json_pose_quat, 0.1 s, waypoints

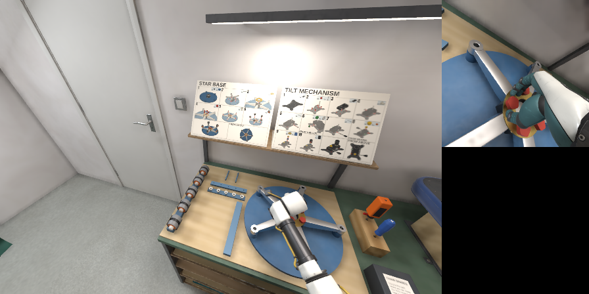R 446 -429 114, 0 0 -100, 73 -69 0, 33, tips 15 25 124, 23 69 125, 8 77 125, -10 40 65, -22 40 59. Base. Head -13 35. Camera 77 -23 817, 80 -18 -58, -22 -98 0
{"arm": {"position": [0.446, -0.429, 0.114], "rotation": [0.000, 0.918, 0.397, 0.002], "gripper": 0.033, "thumb": [0.015, 0.025, 0.124], "index": [0.023, 0.069, 0.125], "middle": [0.008, 0.077, 0.125], "ring": [-0.010, 0.040, 0.065], "little": [-0.022, 0.040, 0.059]}, "base": [0.000, 0.000, 0.000], "head": [-0.222, 0.614]}

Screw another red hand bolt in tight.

{"arm": {"position": [0.430, -0.431, 0.136], "rotation": [-0.003, 0.918, 0.396, 0.001], "gripper": 0.032, "thumb": [0.015, 0.024, 0.124], "middle": [0.007, 0.073, 0.125], "little": [-0.021, 0.039, 0.059]}}
